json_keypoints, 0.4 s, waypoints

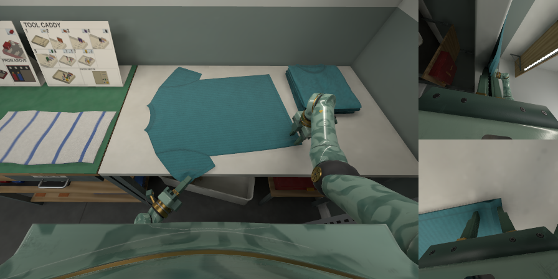R 510 -381 814, 0 -1 -100, -99 -14 0, 40. L 321 82 804, 77 -64 0, 0 0 100, 3. Base. Head 0 58. Camera 107 1 1446, 53 0 -85, 0 -100 0
{"right": {"points": [509.4, -380.0, 934.1, 539.6, -376.7, 814.3, 480.3, -384.8, 814.0]}, "left": {"points": [229.1, 159.0, 804.2, 321.3, 82.2, 815.6, 321.3, 82.1, 792.7]}, "base": [0.0, 0.0, 0.000], "head": [0.001, 1.013]}

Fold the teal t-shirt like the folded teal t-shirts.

{"right": {"points": [514.5, -379.2, 930.7, 538.3, -376.7, 810.8, 491.8, -383.1, 810.6]}, "left": {"points": [229.9, 158.7, 804.3, 322.0, 81.9, 814.5, 322.0, 81.8, 793.4]}, "base": [-0.1, 0.0, 0.000]}
